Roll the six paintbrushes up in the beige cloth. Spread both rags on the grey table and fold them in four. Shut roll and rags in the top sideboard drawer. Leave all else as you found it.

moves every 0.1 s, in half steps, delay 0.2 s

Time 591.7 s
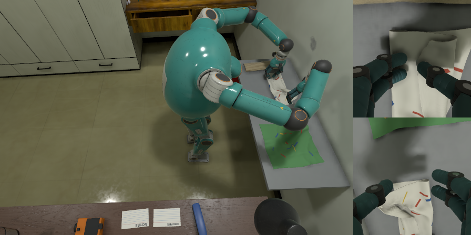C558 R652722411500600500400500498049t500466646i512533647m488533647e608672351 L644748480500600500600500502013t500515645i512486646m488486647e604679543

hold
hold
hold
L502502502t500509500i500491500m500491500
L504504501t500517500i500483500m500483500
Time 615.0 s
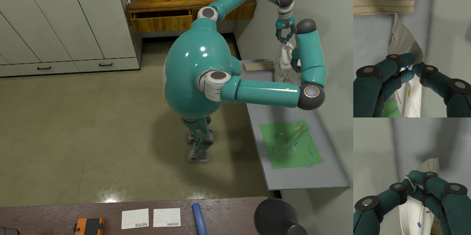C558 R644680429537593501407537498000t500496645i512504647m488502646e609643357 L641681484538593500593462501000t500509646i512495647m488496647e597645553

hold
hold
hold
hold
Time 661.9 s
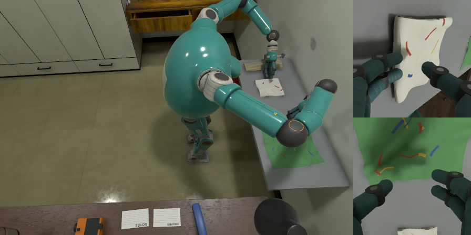C558 R641717379500600500400500498049t500466646i512533647m488533647e589652326 L639742475502577436503436423024t500521646i512480647m488480646e591666563

L499476506517492506500
L498474502519490506500
L498472500519490508500
L500472498517488510500e515456478
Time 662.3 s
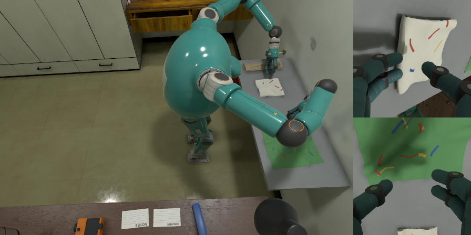C558 R641717379500600500400500498049t500466646i512533647m488533647e589652326 L639737478502583445509445417024t500521646i512480647m488480646e592659562

L499474494517484510500
L499476490517482508500
L498478486517480508500
L500480482515476508500
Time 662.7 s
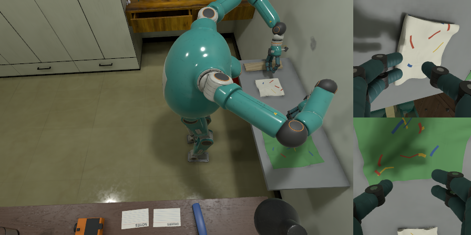C558 R641717379500600500400500498049t500466646i512533647m488533647e589652326 L639732478502590457521457412024t500521646i512480647m488480646e595649558

L499480478515474508500
L499480478515474508500
L499480478513474508500
L499480480513474508500
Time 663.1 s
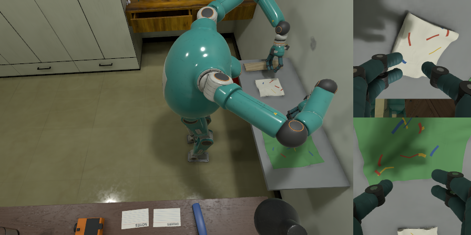C558 R641717379500600500400500498049t500466646i512533647m488533647e589652326 L639727475503595469538470413024t500521646i512480647m488480646e598642551

L499480478515474508500
L501480478515474508500
L501482478515474508500
L499484478513474508500
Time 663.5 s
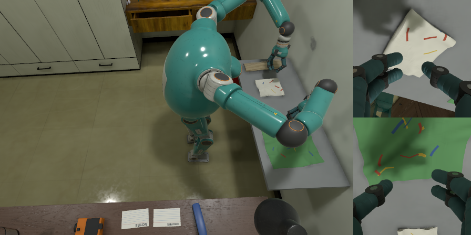C558 R641717379500600500400500498049t500466646i512533647m488533647e589652326 L639722471503598480557482420024t500521646i512480647m488480646e602637543

L499486478511474507500
L501490476509474505500
L501492474506474503500
L499496474504472503500
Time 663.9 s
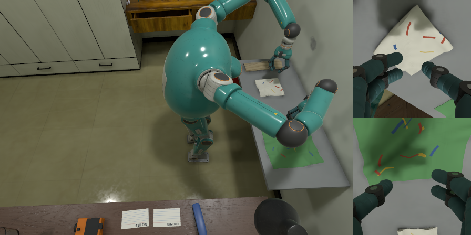C558 R641717379500600500400500498049t500466646i512533647m488533647e589652326 L639719466501599490572492432024t500521646i512480647m488480646e605633533

L501496474504472501500
L501496474504472501500e503486465
L501496474502474502500e503486465
L501496474502474502500
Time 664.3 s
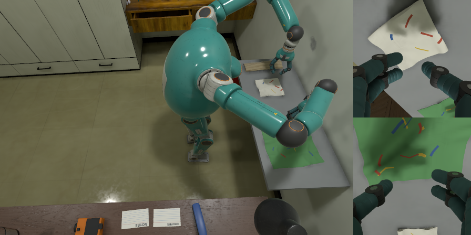C558 R641717379500600500400500498049t500466646i512533647m488533647e589652326 L639717460501600494585496448024t500521646i512480647m488480646e607631526

L499498476504476501500
L501496478504476501500
L501498478502476502500
L499498478502478502500
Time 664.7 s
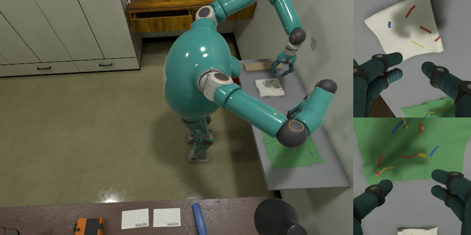C558 R641717379500600500400500498049t500466646i512533647m488533647e589652326 L639716455501600497594498466024t500521646i512480647m488480646e608628518

L499496480502478502500
L500498482502480502500
L500500488502488500500
hold
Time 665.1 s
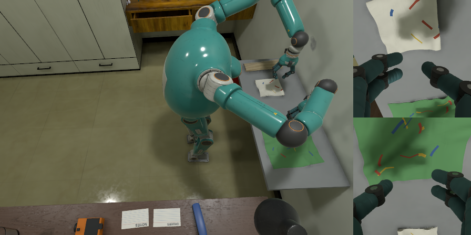C558 R641717379500600500400500498049t500466646i512533647m488533647e589652326 L639716450500600499599500483024t500521646i512480647m488480646e608627512

hold
hold
R500504488t500497500i500503500m500503500 L500504484498500502500t500508500i500492500m500492500
R502506473 L499508466496498503500t500516500i500485500m500484500
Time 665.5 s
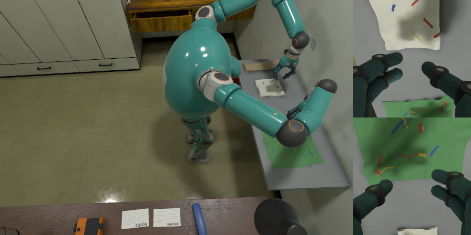C558 R641717379500600500400500498049t500466646i512533647m488533647e589652326 L639716449500600500599500488024t500521646i512480647m488480646e608627510

R503508463t500498500 L500510458494496503500t500514500i500486500m500486500
R503510463 L500508456494494501500
R501510464 L502510455494494501500
R501510464 L502510451492496503500
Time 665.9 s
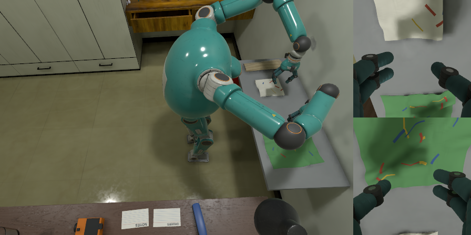C558 R642718373500600500400500498054t500464645i512535647m488535647e587652324 L639717441499600497600501490051t500535646i512467647m488467647e609630506

R503510459 L499512450492496503500
R504510457 L501512449492494503500
R502510457500498502500 L501512447492494501500
R502512457 L501514445492494501500
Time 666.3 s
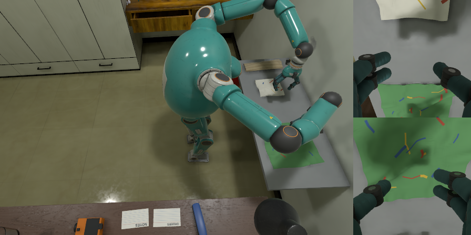C558 R642720364500600500400500498054t500464645i512535647m488535647e583653321 L639720431497600492600502494054t500536646i512465647m488465647e611634500

R502512457 L501514445492494503500
R502512457 L501514445492494503500
R502516457 L501516447492496501500
R503518461 L501520447492496501500
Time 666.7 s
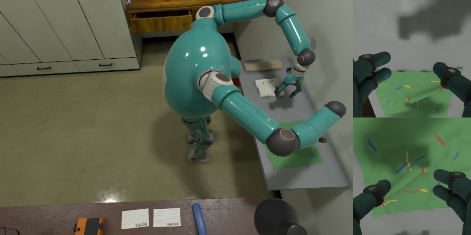C558 R643723355499600500400499497054t500464645i512535647m488535647e579653319 L640723419496599486600504498054t500536646i512465647m488465647e611639492

R503522465 L502524451492496501500
R502526467500498500500 L500528454492496501500
R502528471 L500532456494498501500
R501528474 L500532456494498501500
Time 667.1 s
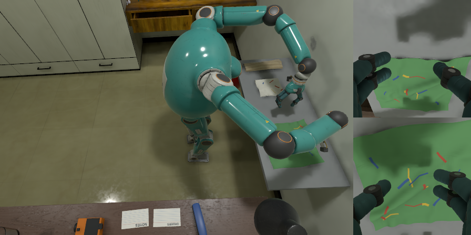C558 R644727346499600500400499497054t500464645i512535647m488535647e577654317 L640728407496598480600505501054t500536646i512465647m488465647e611645484

R501528474498500502500 L500530458494498501500
R501528474 L501528460492498501500
R503526477500498500500 L501530462
R503524479 L501528466494498499500
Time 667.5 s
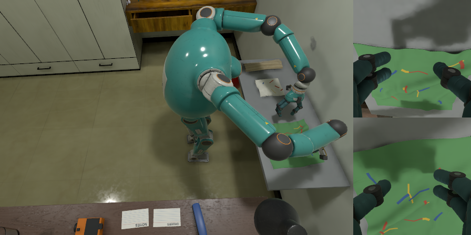C558 R644733340498600499400498496054t500464645i512535647m488535647e576657316 L640734397495597476600506502054t500536646i512465647m488465647e610653476

R501524480 L501526466494498499500
R502520482500500502500 L502522469494498501500
R501512490 L500514482
R499504496
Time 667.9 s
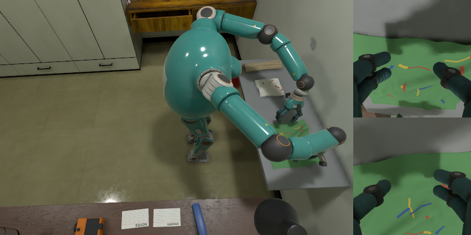C558 R644739335498600500400498495054t500464645i512535647m488535647e576659316 L640740389495596471600506503054t500536646i512465647m488465647e607661469

hold
hold
R500508500 L504510499
R500518502 L506518497
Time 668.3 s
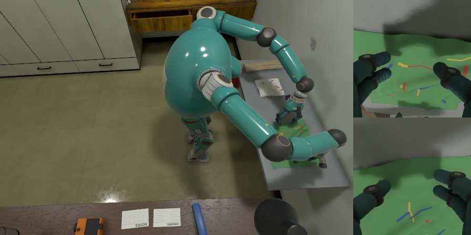C558 R644740335497600500400497495054t500464645i512535647m488535647e577660316 L640741388495595470600507503054t500536646i512465647m488465647e606664467

R498524502500498498500 L504522497
R498524502 L506520499500500498500
R498522502e504502503 L506520499
R500520502 L506518499
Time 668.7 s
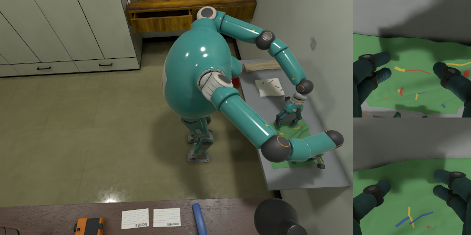C558 R644744335498600500400498495054t500464645i512535647m488535647e577661316 L641745388495595470600507503054t500536646i512465647m488465647e605666465

R502510502 L504512499
hold
R500500500
hold
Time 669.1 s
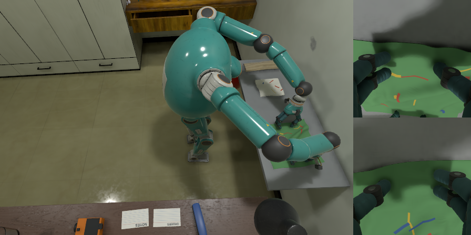C558 R644747335498600500400498495054t500464645i512535647m488535647e578662317 L641748387495595470600506503054t500536646i512465647m488465647e603670463

hold
R500504500 L500502498
R500506500 L500506498
R500508500 L500508498
R500508500 L500508498
R500510500
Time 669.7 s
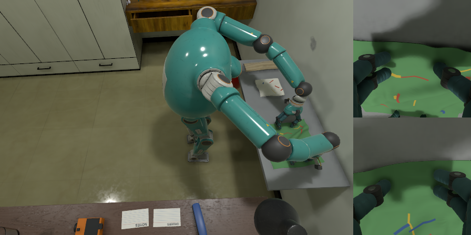C558 R644748335498600500400498495054t500464645i512535647m488535647e578662317 L642748387495595470600506503054t500536645i512465647m488465647e603670463

L498508498t500502500
hold
R498508500
Lt500502501
Rt500499501 Lt500503501
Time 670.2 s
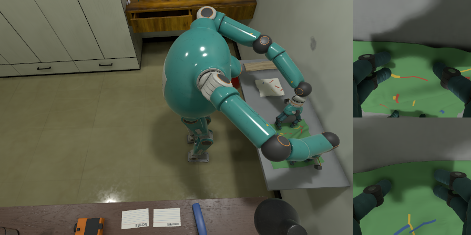C558 R644748335499600499400499495054t500464645i512536647m488536647e578662317 L642748387496595470600505503054t500536645i512465647m488465647e602671463

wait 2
Rt500505500i500495500m500495500 Lt500496501i500505500m500505500
hold
Rt500505500i500495500m500495500 L498506498500500502500i500505500m500505500
R498506498t500505500i500495500m500495500 L496506499t500495500i500505500m500505500
Rt500505500i500495500m500495500 Lt500495500i500506500m500505500
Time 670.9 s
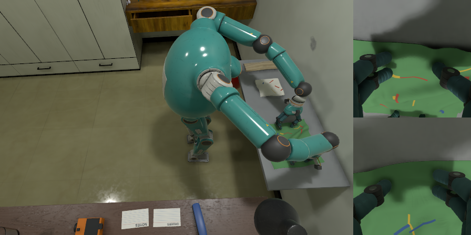C558 R644748335499600500400499495051t500465646i512533647m488533647e578662317 L642748387497595470600505503050t500534645i512467647m488468647e603671463

R498508498t500505500i500495500m500495500 Lm500505500
Rt500506500i500495500m500495500 Lt500495500i500506500m500505500
Ri500495500m500495500 Lt500495500i500506500m500505500
Rt500506500i500495500m500495500 Lt500495500i500506500m500505500
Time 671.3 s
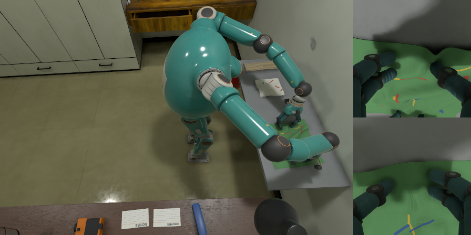C558 R644748335499600500400499495043t500467646i512529647m488528647e578662317 L642748387497595470600505504042t500531646i512472647m488473647e603670463

Rt500506500i500495500m500495500 Lt500495500i500506500m500505500
Rt500506500i500495500m500495500 Lt500495500i500506500m500505500
Rt500506500i500495500m500495500 Lt500494500i500506500m500505500
Rt500506499i500495500m500495500 L500508500t500494500i500506500m500505500
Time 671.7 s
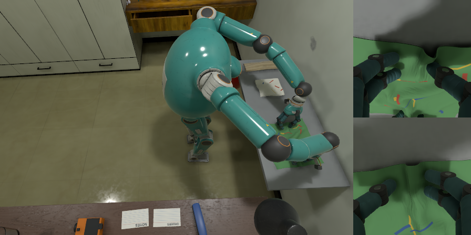C558 R645748335499600500400499495034t500471646i512523647m488522647e578662317 L642748387496595470600505503032t500527646i512476647m488479647e603670463

Rt500506499i500495500m500495500 Lt500494500i500506500m500505500
Rt500506500i500495500m500495500 Lt500494500i500506500m500505500
Rt500505500i500495500m500495500 Lt500494500i500507500m500505500
Rt500505500i500495500m500495500 Lt500494500i500507499m500505500
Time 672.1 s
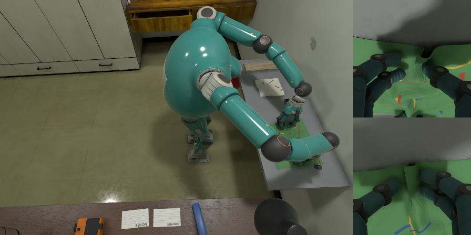C558 R644748335499600500400499495023t500476646i512518646m488517647e578662317 L641748387495595470600506503021t500520646i512479647m488485647e603671463

R498510500t500506500i500495500m500495500 Lt500494500i500507499m500505500
Rt500506500i500495500m500495500 Lt500494500i500507499m500505500
Rt500506500i500495500m500495500 L504508499t500494500m500505500
R498510498t500506500i500495500m500495500 Lt500494500i500506500m500505500
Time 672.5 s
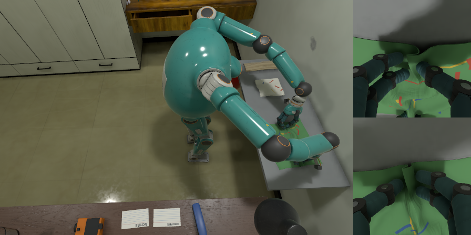C558 R644748335499600500400499495014t500481646i512512646m488511647e578662317 L641748387495595470600506503010t500513646i512481647m488490647e602671463

Rt500506500i500495500m500495500 Lt500494500i500506500m500506500
Rt500506500i500495500m500494500 Lt500493499m500506499
Rt500506499i500495500m500494500 Lt500495499i500507499
Rt500507499i500495500 Lt500498498i500507499m500503498
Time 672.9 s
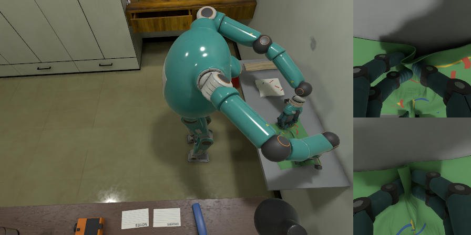C558 R645748336499600500400499495003t500486646i512506647m488506647e578662317 L641748387495595470600506504003t500508647i512483647m488494648e602671462

R496510499t500507499 Li500507499
Rt500506497i500496498m500496498 Lm500503499
R496510499t500515493i500489495m500489495 Lt500498499i500506499m500502499
Rt500522488i500483491m500483491
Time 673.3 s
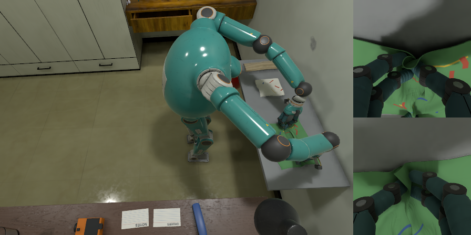C558 R645747336499600500400499495000t500488647i512504648m488502648e578662317 L641748387495595470600506504000t500507646i512486647m488495647e602671462

Rt500524487i500482490m500482490 Li500506500
Ri500483491 Li500501500
Rt500523488 Lt500491496i500506498m500508497
Rm500483491 Lt500483491i500512494m500514493
R500510498 Lt500478487i500517492m500519490
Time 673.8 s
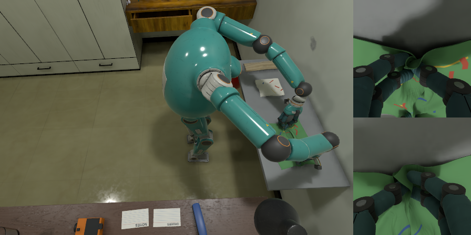C558 R644748336499600500400499495000t500489646i512501646m488501647e578662317 L641748387495595470600506503000t500507646i512489647m488495647e602671462

hold
Lt500482489i500514494m500513493
R498508498
L500508498
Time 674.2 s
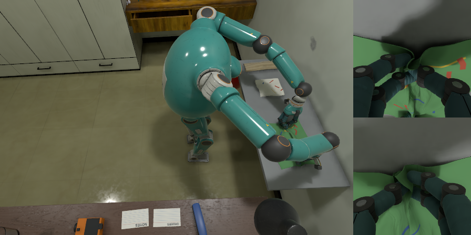C558 R644748336499600500400499495000t500490646i512501646m488501647e578662317 L641748387496595470600506504000t500503644i512491645m488503644e602671462

hold
R500510498 L500508500t500483490
hold
L500510498
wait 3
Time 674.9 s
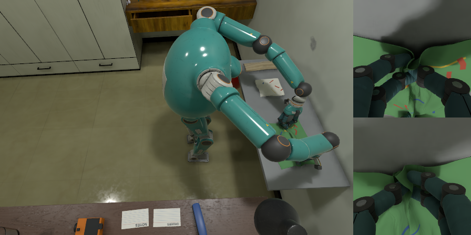C558 R644748336499600500400499495000t500490646i512501646m488501647e578662317 L641749387496595470600506504000t500503644i512491645m488503644e602671462

L500508500
R498508498
hold
hold
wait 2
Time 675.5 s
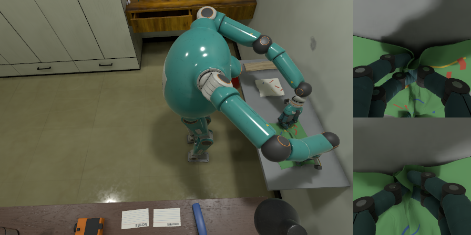C558 R644748336499600500400499495000t500490646i512501646m488501647e578662317 L641749387496595470600506504000t500503644i512491645m488503644e602671462

hold
R500510498
hold
L500510498
R498508498
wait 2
R498500498 L500500500
R498490498 L500490500500502500500
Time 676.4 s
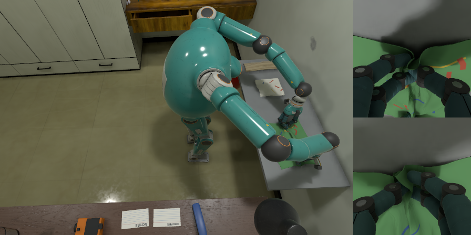C558 R644748336499600500400499495000t500489646i512501646m488501647e578662317 L641749387496595470600506504000t500503644i512491645m488503644e602671462

R498480500500502502500 L500480498
R498474500 L500474500500502500500t500488494i500510497m500506497
R498474500 L500474502t500493497i500506499m500502499
R498476500 L500476500500502500500
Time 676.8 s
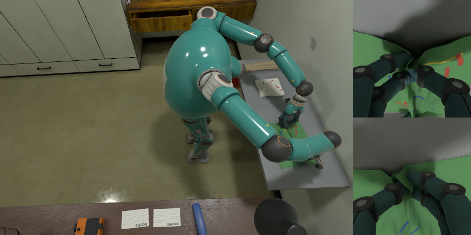C558 R644745335498600500400498495000t500490646i512501646m488501647e577661317 L641746387495595471600506503000t500503644i512490645m488503644e603669463

R498476500500502500500 L498474500
R498474502 L498474500
R498472502 L500472502500500498500
R500474500500500500500 L498474502
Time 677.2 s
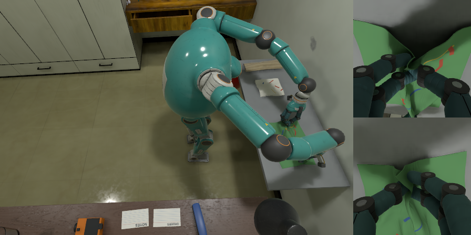C558 R643739335498600500400498496000t500490646i512501646m488501647e576659316 L641740387495596471600505502000t500504645i512491646m488501645e604665464

R500472500500500498500 L500472502500500498500
R498472502500500498500 L498472500500502498500
R498472502500500498500 L498470500
R500470502500500498500 L500470502500500498500
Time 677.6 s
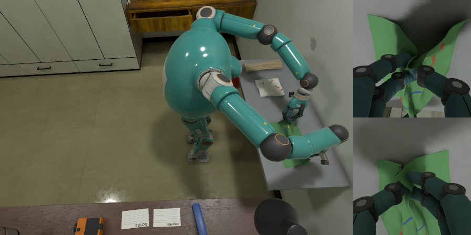C558 R643732336499600500400499496000t500490646i512501646m488501647e574656315 L642733387497596471600504501000t500504645i512491646m488501645e605660466

R502470502502500498500 L500470502
R500470502502500498500 L500470502502500498500
R501472504499500496500 L501472506501500496500
R505472507499500496500 L503472508499500494500
